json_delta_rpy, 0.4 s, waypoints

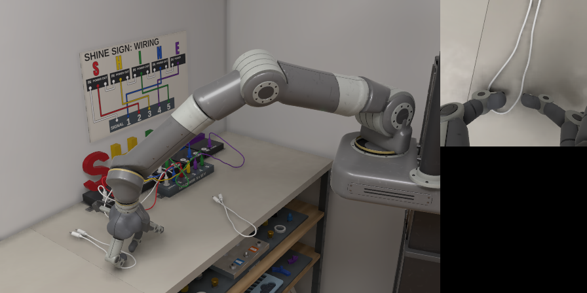R 671 310 13, 16 -13 -98, -9 -99 12, 22, tips 0 -24 157, 30 125 157, 0 22 160, -30 122 159. Base. Camera 57 1248 804, 31 -86 -40, -94 -34 -1

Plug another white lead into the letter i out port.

{"arm": {"position": {"x": -18.8, "y": 1.6, "z": -5.2}, "rotation": {"roll": 0.1, "pitch": -0.2, "yaw": 0.0}, "thumb": {"thumb_x": 0.0, "thumb_y": 0.1, "thumb_z": 0.1}, "index": {"index_x": 0.0, "index_y": -0.1, "index_z": 0.0}, "middle": {"middle_x": 0.0, "middle_y": 0.6, "middle_z": -0.1}, "ring": {"ring_x": 0.0, "ring_y": 2.9, "ring_z": -2.9}}}
